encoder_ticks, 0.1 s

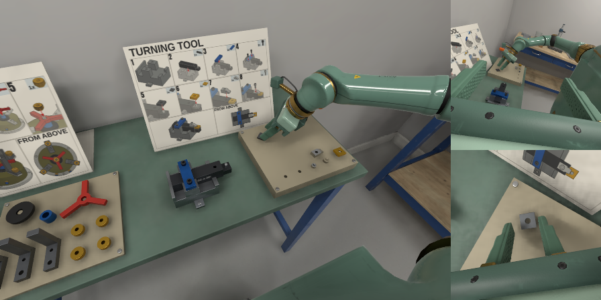R joints 79 69 -91 104 -110 54 -23, 505 -311 35, 36 33 -87, 68 -73 0, 36. L joints 34 57 1 113 -65 86 -65, 393 227 355, 5 -100 -7, -99 -5 12, 110. Torso joints 362. Base. Head -21 50. Camera 129 -28 484, 60 -23 -76, -36 -93 0
2952,2832,1013,3232,799,2668,1784,36,2434,2692,2059,3330,1304,3027,1312,110,362,0,0,2048,1805,2615

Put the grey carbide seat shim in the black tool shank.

2945,2830,1012,3230,798,2657,1786,36,2434,2692,2060,3330,1304,3027,1312,110,362,0,0,2048,1806,2615
